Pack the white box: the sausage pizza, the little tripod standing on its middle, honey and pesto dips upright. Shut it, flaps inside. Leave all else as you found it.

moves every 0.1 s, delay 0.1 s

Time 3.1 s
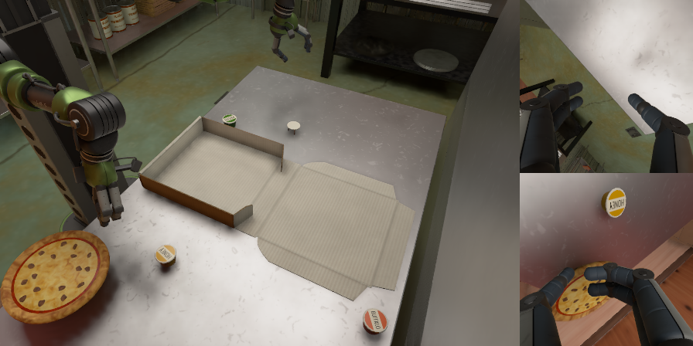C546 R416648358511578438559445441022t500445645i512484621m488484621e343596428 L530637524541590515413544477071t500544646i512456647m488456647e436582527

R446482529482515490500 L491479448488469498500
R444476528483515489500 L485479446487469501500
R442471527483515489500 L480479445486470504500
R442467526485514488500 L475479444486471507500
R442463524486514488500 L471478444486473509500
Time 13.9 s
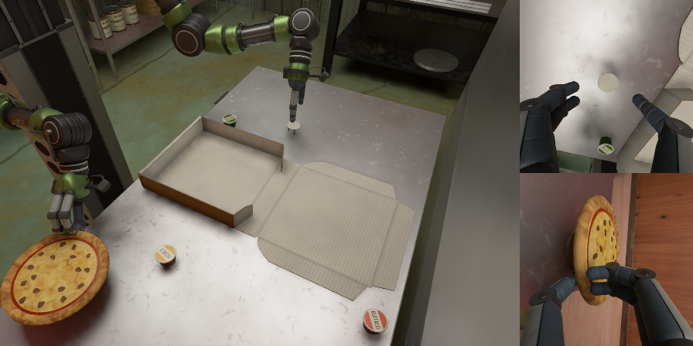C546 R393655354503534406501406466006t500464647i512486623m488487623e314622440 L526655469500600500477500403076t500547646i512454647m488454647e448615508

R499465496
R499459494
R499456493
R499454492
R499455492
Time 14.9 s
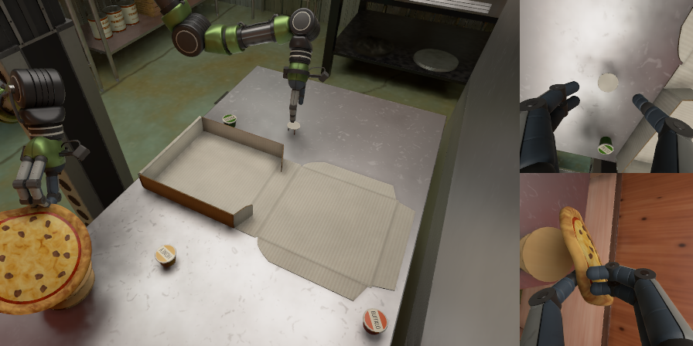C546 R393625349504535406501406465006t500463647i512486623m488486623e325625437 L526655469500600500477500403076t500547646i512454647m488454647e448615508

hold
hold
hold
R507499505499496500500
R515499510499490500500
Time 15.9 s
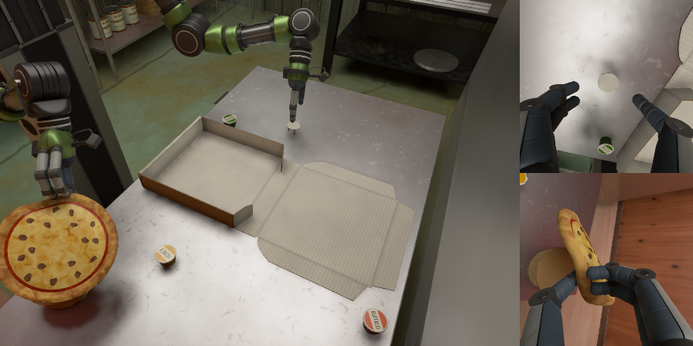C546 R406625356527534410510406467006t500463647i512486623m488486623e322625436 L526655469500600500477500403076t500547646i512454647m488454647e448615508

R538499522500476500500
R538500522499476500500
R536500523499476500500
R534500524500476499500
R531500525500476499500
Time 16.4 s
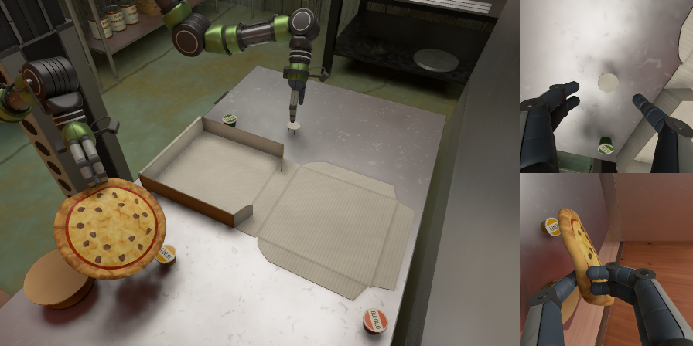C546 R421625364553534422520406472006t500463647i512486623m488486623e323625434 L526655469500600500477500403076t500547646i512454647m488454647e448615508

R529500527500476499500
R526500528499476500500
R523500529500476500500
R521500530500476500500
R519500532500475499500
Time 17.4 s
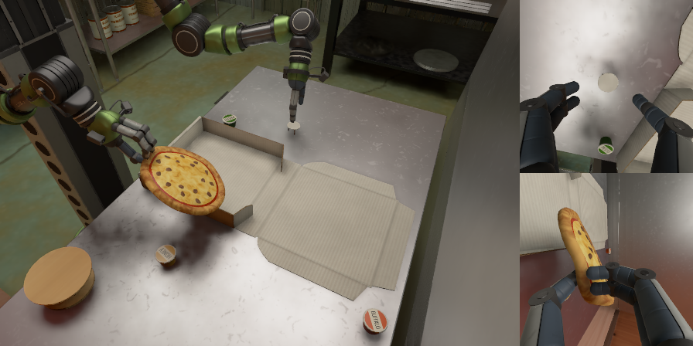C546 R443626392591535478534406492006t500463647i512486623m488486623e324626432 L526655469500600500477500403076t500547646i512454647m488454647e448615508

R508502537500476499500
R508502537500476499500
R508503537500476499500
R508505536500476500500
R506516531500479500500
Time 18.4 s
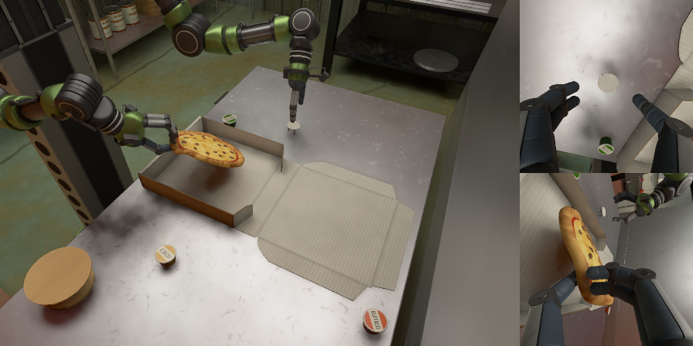C546 R449640417590534527533406510006t500463647i512486623m488486623e325626431 L526655469500600500477500403076t500547646i512454647m488454647e448615508

R498539500500500501500
R499535500499500503500
R500528501498500505500
R501521501497500508500
R502516501497500509500
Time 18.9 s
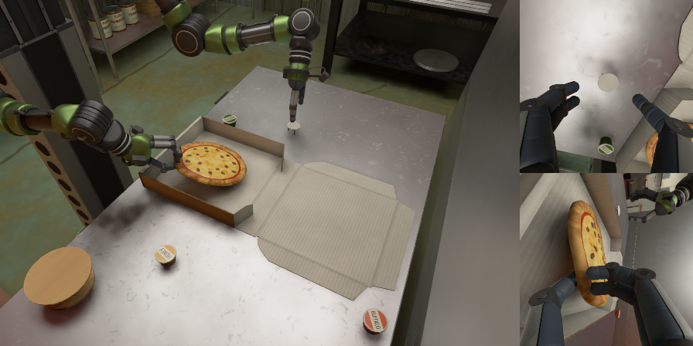C546 R449656417588538527536408512006t500463647i512486623m488486623e324626431 L526655469500600500477500403076t500547646i512454647m488454647e448615508

R502512501497501509500
hold
R500503500
R499500500500500501500
hold
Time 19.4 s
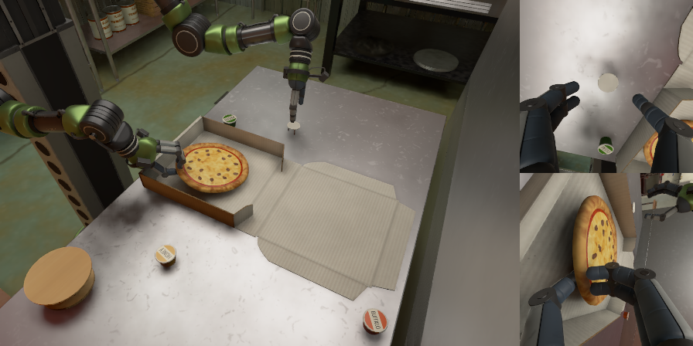C546 R450660417585547525545412514006t500463647i512486622m488486623e327627429 L526655469500600500477500403076t500547646i512454647m488454647e448615508

hold
hold
R500502501499500504500t500504498i500549524m500556525 L499510499t500495500i500504500m500504500
R500504501498500508500t500495498i500575523m500565524 L499520498
R502506501496500514500t500486498i500574517m500575515 L498529498t500495500i500504500m500504500
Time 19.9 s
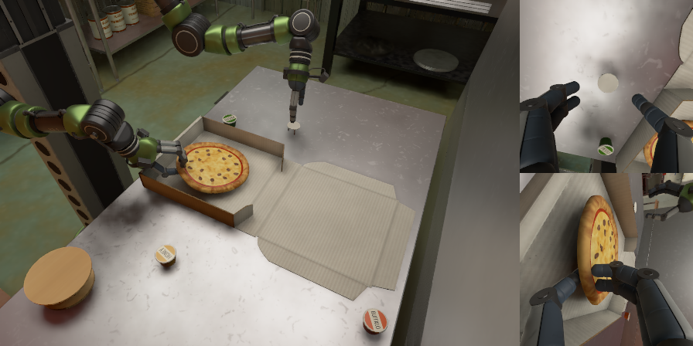C546 R450661417583550525548414515039t500465646i512520644m488522645e329627428 L526657469500600500477500403070t500544646i512456647m488456647e447615508

R501507500495500518500t500484498i500533502m500531501 L499531498t500495500i500505500m500505500
R498507500494500520500t500488498i500501499m500504499 L499529499t500495500i500505500m500505500
R492506498494500520500i500490500m500491500 L499524499t500495500i500505500m500505500
R485502496495500517500 L498515500t500495500i500505500m500505500
R481497495496500513500t500497500m500496500 L498507500500500500500t500495500i500505500m500505500
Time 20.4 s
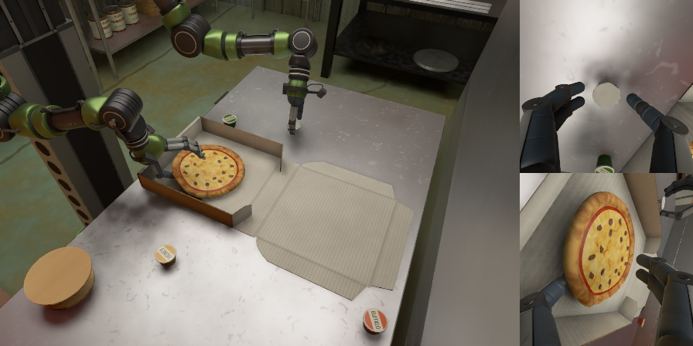C546 R448664416567572520569430520081t500450644i512548647m488548646e339629425 L526669468500600500477500403057t500537646i512463647m488463647e446615508

R482481495499500504500t500498500 Lt500495500i500505500m500505500
R488464496501500496500t500500501 Lt500495500i500505500m500505500
R493453494504503491500t500502501 Lt500495500i500506500m500506500
R499453490505507490500t500503501 Lt500495500i500506500m500506500
R508466482507516492500t500504501 Lt500495500i500506500m500506500
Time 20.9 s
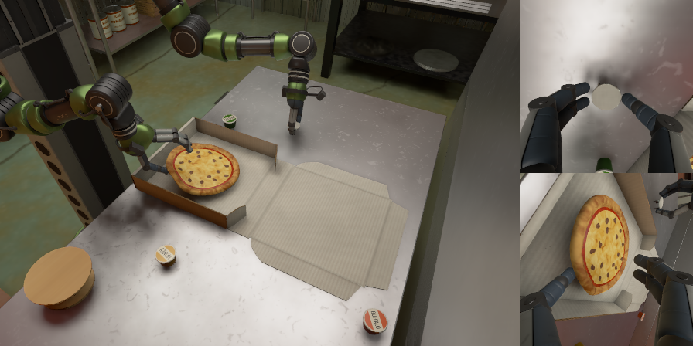C546 R443651414569570519568428517081t500448645i512547647m488546646e338629426 L526669468500600500477500403042t500529646i512470647m488470647e446615508

R516481472509525495500t500504501 Lt500495500i500506500m500506500
R521493464512532498500t500504500 Lt500495500i500506500m500506500
R521498460513535500500t500504500 Lt500498499i500502499m500502499
R519500458513536501500t500504500 Lt500495498i500504498m500503498
R515501458513536501500 Lt500491497i500506498m500506498
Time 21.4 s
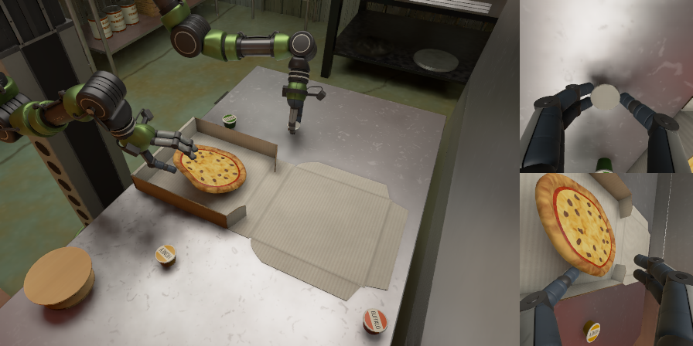C546 R452647399575566498564426477077t500453645i512547647m488546646e345629424 L526669468500600500477500403036t500527646i512474647m488474647e446615508

R512502458514536502500 Lt500490497i500507498m500507498
R509502459515536503500t500499500
R506503459515536504500 Lt500492498
R503504460515535504500
R501504461515535504500
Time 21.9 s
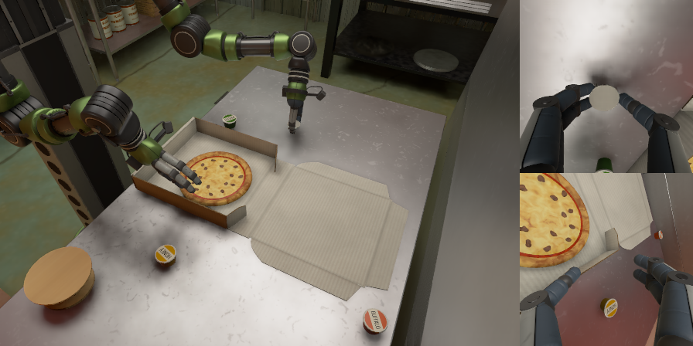C546 R455648381565572475543439434076t500453645i512547647m488546646e355629419 L526669468500600500477500403033t500525645i512475646m488475646e446615508

R499503463516535505500
R496503465516535506500
R494503467517534507500
R493503469517534507500
R492503471517533507500
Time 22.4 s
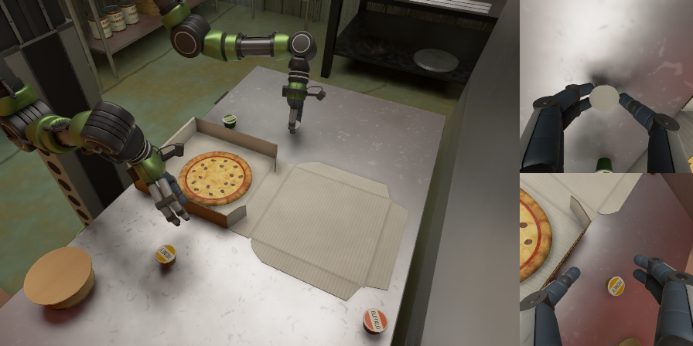C546 R454650366543584467506460408076t500453645i512547647m488546646e363627413 L526669468500600500477500403033t500525645i512475646m488475646e446615508

R490502474518533508500
R489500476518533508500
R489498479519533509500
R489497481519532509500
R489495483520531509500
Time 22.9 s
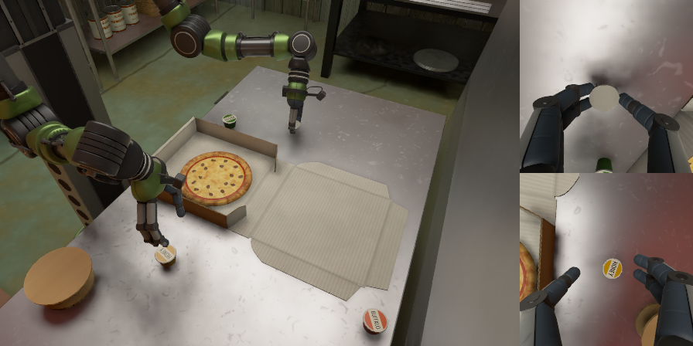C546 R449651356518596476464484408076t500453645i512547647m488546646e370624404 L526669468500600500477500403033t500525645i512475646m488475646e446615508

R489494485520531509500
R490501487519528509500
R491511490517524508500
R494523494511516505500
R496528497
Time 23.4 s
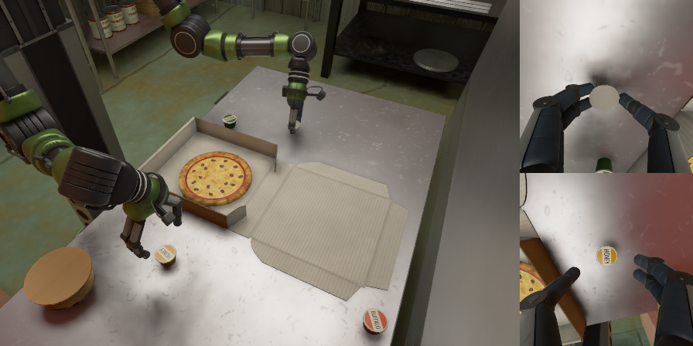C546 R446653351501600499433500426076t500453645i512547647m488546646e374621397 L526669468500600500477500403033t500525645i512475646m488475646e446615508

R498522500
R499512501
hold
hold
hold
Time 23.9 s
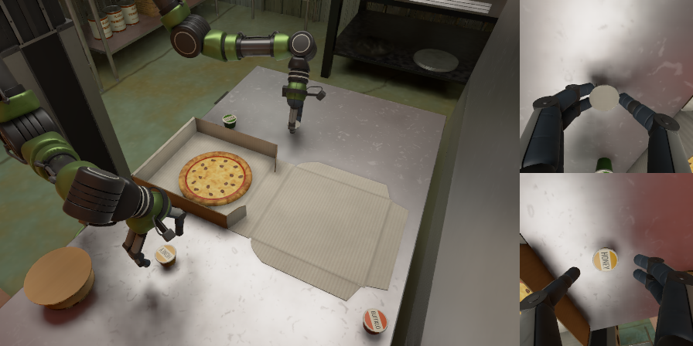C546 R445659351500600500431500427076t500453645i512547647m488546646e373622398 L526669468500600500477500403033t500525645i512475646m488475646e446615508

R499499500500504500500 L499485500
R499499500500508500500 L499470500
R499499501500514500500 L499455500
R499499501500517500500 L496449498
R499500501500516500500 L484456487
R499499500500513500500 L470468475
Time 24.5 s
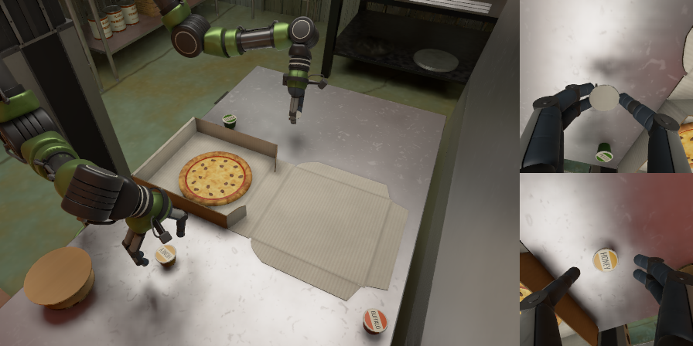C546 R445659351500600500421500439076t500453645i512547647m488546646e371623400 L525655467500600500477500403033t500525645i512475646m488475646e447615507

L458484463
L451494457
L448500454
L447503454
L447504454
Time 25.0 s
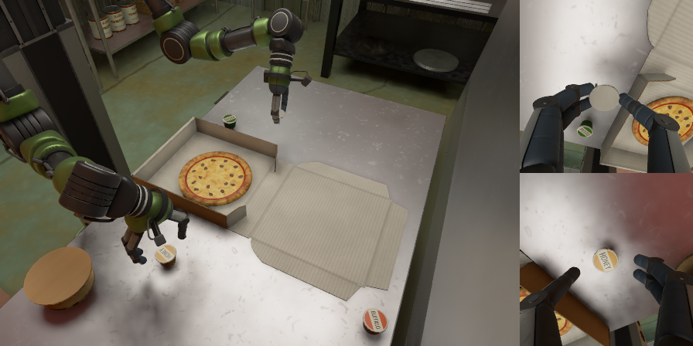C546 R445659351500600500416500446076t500453645i512547647m488546646e370623400 L508650451500600500477500403033t500525645i512475646m488475646e435620503

L447504454
L447503453
L447503453
L446504454
L447504455
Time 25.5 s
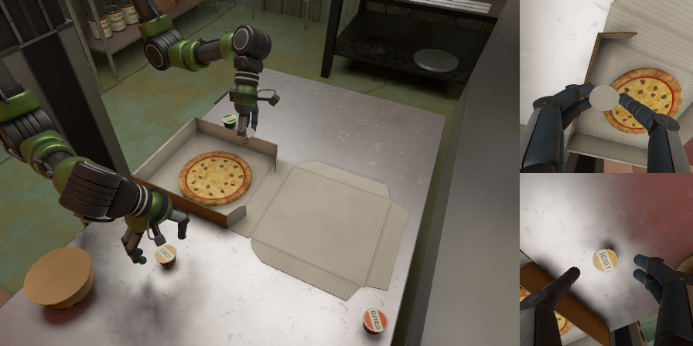C546 R445659351500600500416500446076t500453645i512547647m488546646e370623400 L486652431500600500477500403033t500525645i512475646m488475646e424623499

L451511459
L459519464
L473528476
L486533489
L495530497
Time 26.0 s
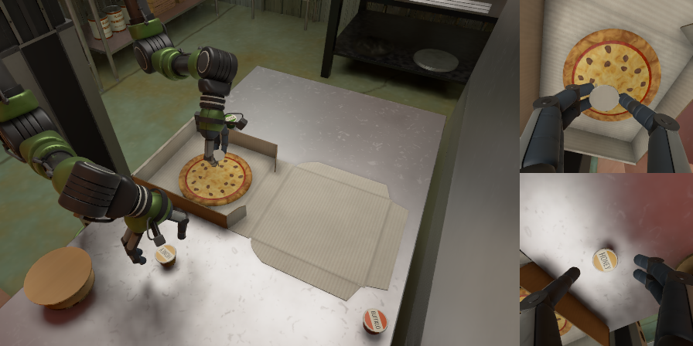C546 R445659351500600500416500446076t500453645i512547647m488546646e370623400 L468659416500600500477500403033t500525645i512475646m488475646e418624498

L498523501
L499513501
hold
L500501501
hold
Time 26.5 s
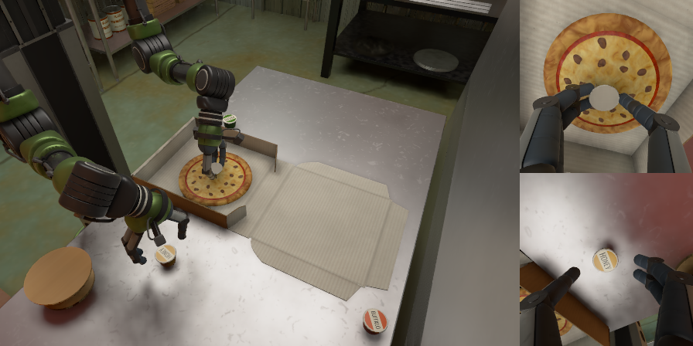C546 R445659351500600500416500446076t500453645i512547647m488546646e370623400 L468667416500600500477500403033t500525645i512475646m488475646e417625499

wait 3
R500499502 L500499502
hold
hold
L500499501
hold
hold
R499508502t500505500i500495500m500495500 L500501501
R499517502 L500502501
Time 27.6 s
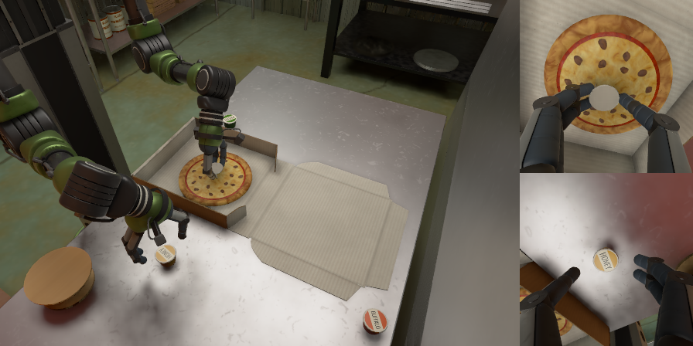C546 R445659351500600500416500446076t500453645i512546647m488546646e370623401 L468667416500600500477500403033t500525645i512475646m488475646e417625499

R499524502t500505500i500495500m500495500 L500502501
R500525502t500505500i500495500m500495500
R500523501t500505500i500495500m500495500
R500520501t500505500i500495500m500495500
R499513501t500505500i500495500m500495500 L499500501
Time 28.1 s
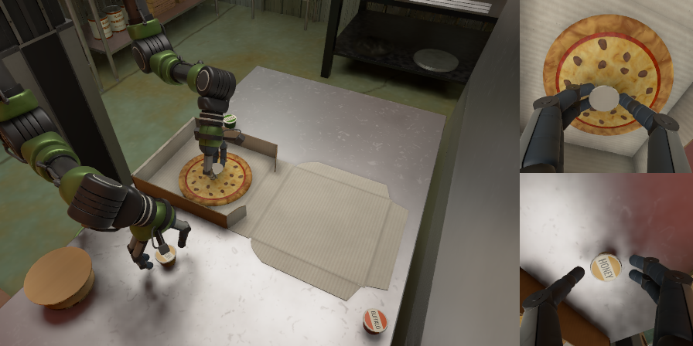C546 R445669352500600500416500446060t500461646i512539647m488538646e369624402 L468667416500600500477500403032t500524645i512476646m488475646e417625499

Rt500505500i500495500m500495500
Rt500505500i500495500m500495500
Rt500505500i500495500m500495500
Rt500505500i500495500m500495500
Rt500505500i500495500m500495500
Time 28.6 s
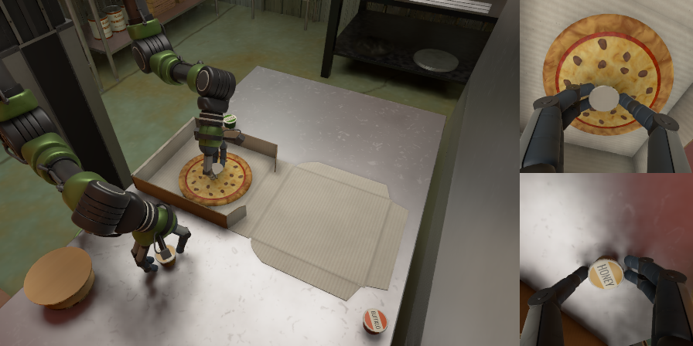C546 R445671352500600500416500446046t500469646i512532647m488532647e369624402 L468667416500600500477500403032t500524645i512476646m488475646e417625499

Rt500505500i500495500m500495500
Rt500505500i500495500m500495500
Rt500505500i500495500m500495500
Rt500500499i500495500m500501500
Rt500503499i500498499m500498499
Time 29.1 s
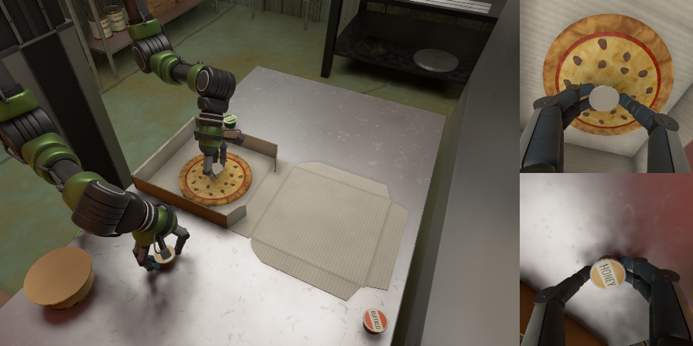C546 R445671352500600500416500446036t500473646i512526647m488527647e369624402 L468667416500600500477500403032t500524645i512476646m488475646e417625499

Rt500507498i500496499m500495499
Rt500509498i500496499m500494499 L499500501
Rt500507498i500496499m500495499
Ri500495499
hold
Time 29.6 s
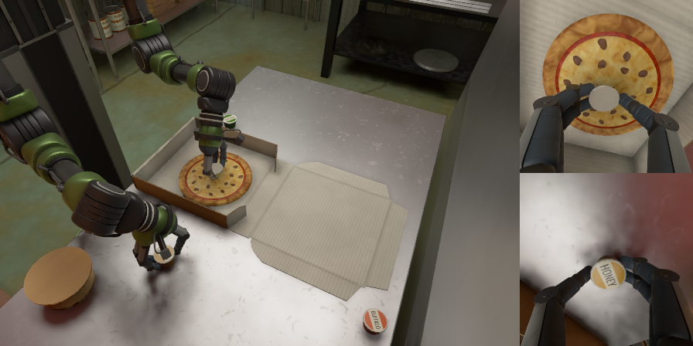C546 R445671352500600500416500446035t500475645i512526647m488527647e369624402 L468667416500600500477500403032t500524645i512476646m488475646e417625499

hold
R500486501 Lt500496499i500503499m500503499
R500472501m500494499 L500497501t500501500i500501500m500500501
R500457501 L499485501t500502500i500498500m500498500
R499451503 L500471502t500503500i500497500m500497500
R497451512500498500500i500494498 L500456505t500503500i500496500m500496500
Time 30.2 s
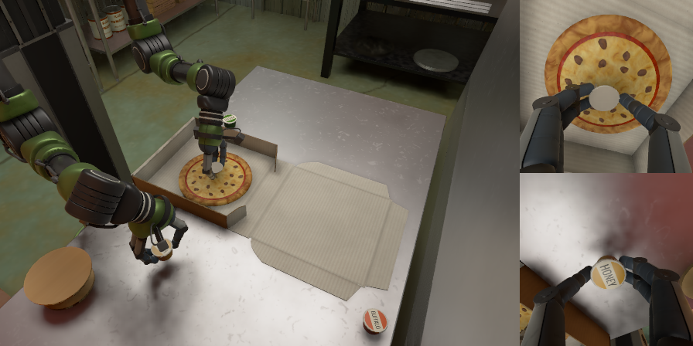C546 R445660352500600500416500446035t500475645i512526647m488527647e370623401 L468664416500600500477500403036t500527645i512474646m488473646e418625499

R495458525500495500500 L501450512500499500500t500508500i500492500m500492500
R492474542500490500500t500507498m500493498 L503459530500496500500t500516500i500484500m500485500
R490489556500487500500t500508498i500493498 L505474550500494500500t500517500i500484500m500484500
R489499564500485500500 L506488565500492500500i500488500
R488503567500485500500 L507494572500491500500t500506500
